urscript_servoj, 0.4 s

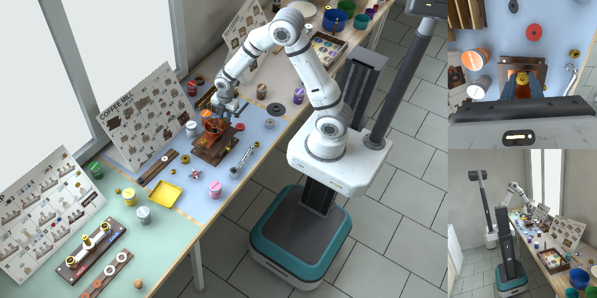R joints 78 29 122 0 30 93, 150 -430 121, 0 0 -100, -14 99 0, 24. Torso joints 595. Base. Camera 1116 265 1410, -50 -36 -78, -59 81 0
servoj([1.3666, 0.5022, 2.1256, 0.0050, 0.5165, 1.6291])
rq_move(199)
set_torso([0.595])
set_base([0.000, 0.000, 0.0000])

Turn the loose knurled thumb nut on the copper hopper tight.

servoj([1.3697, 0.5023, 2.1278, 0.0074, 0.5128, 2.2356])
rq_move(217)
